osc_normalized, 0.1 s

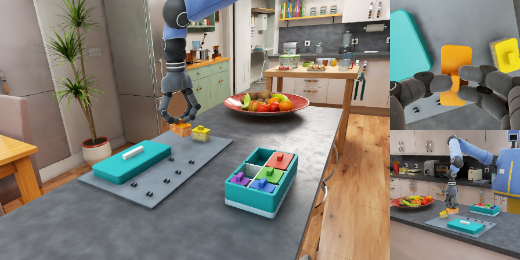R 877 41 108, 1 0 -100, -19 -98 -1, 6, tips 0 -15 157, 15 13 160, -15 13 159. Base. Camera 212 581 387, 69 -64 -34, -69 -72 -6

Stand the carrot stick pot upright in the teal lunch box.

[-0.061, -0.006, 0.044, 0.000, 0.002, -0.063, 1.00, 0.000, 0.000, 0.000, 0.000, 0.000, 0.000, 0.000, 0.000, 0.000, 0.000, 0.000, 0.000]
